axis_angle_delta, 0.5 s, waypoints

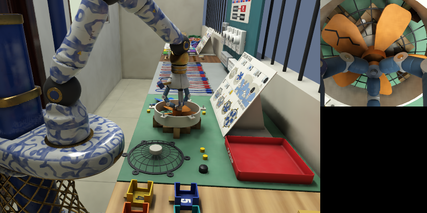R 357 291 887, 0 0 -100, -51 86 0, 16, tips 0 -16 132, 14 8 132, -14 8 132. Base. Camera 613 -569 1256, -33 87 -38, 93 36 1

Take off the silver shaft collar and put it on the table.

position: 0.0 0.7 3.7; rotation: 0.39 0.52 -0.76 0.1; gripper: 0.1; thumb: 0.0 0.3 -0.2; index: -0.6 -0.4 -0.4; middle: 0.6 -0.3 -0.3
base: 0.0 0.0 0.0
